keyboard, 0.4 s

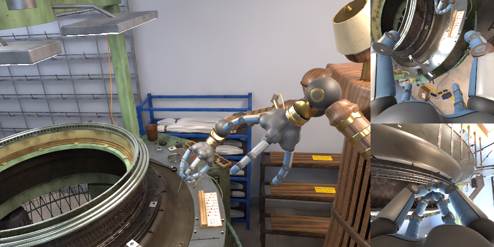R -58 797 1176, -68 65 -34, -2 -49 -87, 3, tips 0 -10 179, 12 1 180, 0 12 179, -13 0 180. L 170 487 816, -55 76 34, 57 4 82, 195, tips 0 110 179, 110 0 179, 0 -110 179, -110 0 179. Camera 996, -3 41 91, 100 7 0

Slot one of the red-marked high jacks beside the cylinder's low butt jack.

R> a19 f3 s21 k3 e16 j2 x3 L> s1
